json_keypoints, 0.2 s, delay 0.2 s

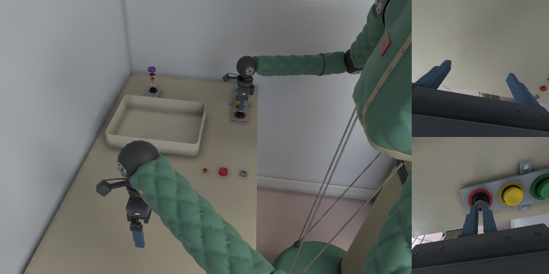R 494 -456 861, 0 0 -100, 0 -100 0, 11. L 716 368 1075, 0 0 -100, 0 -100 0, 110. Base. Camera 543 867 1803, 6 -75 -65, -99 -12 4
{"right": {"points": [493.3, -456.6, 980.8, 493.7, -441.0, 860.9, 493.8, -471.5, 860.7]}, "left": {"points": [716.3, 368.2, 1195.4, 716.0, 303.1, 1075.5, 716.0, 433.1, 1075.3]}, "base": [0.0, 0.0, 0.000]}

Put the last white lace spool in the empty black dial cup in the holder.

{"right": {"points": [494.1, -456.8, 970.6, 494.5, -446.4, 850.6, 494.6, -466.4, 850.6]}, "left": {"points": [716.4, 368.3, 1195.3, 716.1, 303.2, 1075.3, 716.1, 433.2, 1075.2]}}
